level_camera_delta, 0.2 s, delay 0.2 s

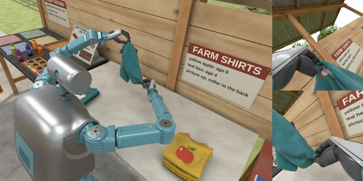R 74 713 1046, -67 33 67, 64 -21 74, 0, tips 16 42 122, 21 56 125, 5 56 124. L -34 465 1145, 77 61 19, -59 79 -15, 0, tips 17 -42 122, 21 -58 125, 4 -56 124. Base. Camera 906, 3 60 80, 100 -4 0

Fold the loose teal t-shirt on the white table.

R532461471493501478500t501514494i499488496m499497499 L489510509499499503499t500487495i499513495m500505498 B500500500
